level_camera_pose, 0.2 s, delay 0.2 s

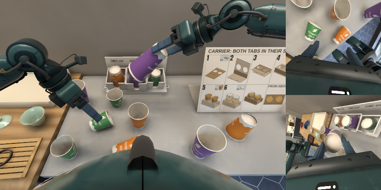R 60 238 404, -75 60 28, 65 56 51, 52. L -163 350 240, 40 91 -8, 64 -34 -69, 89. Base. Head 0 49. Camera 553, 0 75 66, 100 0 0
R515560351425560528565556551052 L459588310540591492564466431089 B500500500 E500500

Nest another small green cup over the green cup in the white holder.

R504558359449578536584535542051 L439599301519598502580486442090
